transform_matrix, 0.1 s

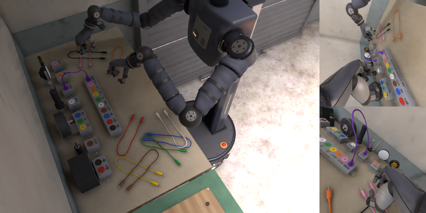R 590 -367 105, -2 10 -99, 98 20 0, 11, tips 17 29 106, 17 66 108, 6 43 74, -10 41 66, -21 39 60. L 545 -23 213, 54 17 -82, -29 96 0, 11, tips 17 -28 107, 18 -65 108, 6 -43 74, -10 -40 66, -21 -39 60. Base. Camera 736 825 1214, -25 -51 -82, -90 44 0
right matrix: -0.196 0.980 -0.017 0.590 0.975 0.197 0.104 -0.367 0.105 0.004 -0.994 0.105; gripper: 0.011; thumb: 0.017 0.029 0.106; index: 0.017 0.066 0.108; middle: 0.006 0.043 0.074; ring: -0.010 0.041 0.066; little: -0.021 0.039 0.060
left matrix: -0.788 -0.294 0.541 0.545 -0.241 0.956 0.168 -0.023 -0.567 0.002 -0.824 0.213; gripper: 0.011; thumb: 0.017 -0.028 0.107; index: 0.018 -0.065 0.108; middle: 0.006 -0.043 0.074; ring: -0.010 -0.040 0.066; little: -0.021 -0.039 0.060
base: 0.000 0.000 0.000

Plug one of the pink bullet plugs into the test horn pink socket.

right matrix: -0.015 1.000 0.002 0.590 0.972 0.014 0.236 -0.372 0.236 0.006 -0.972 0.093; thumb: 0.017 0.029 0.107; ring: -0.010 0.040 0.065
left index: 0.017 -0.065 0.108; middle: 0.006 -0.044 0.074
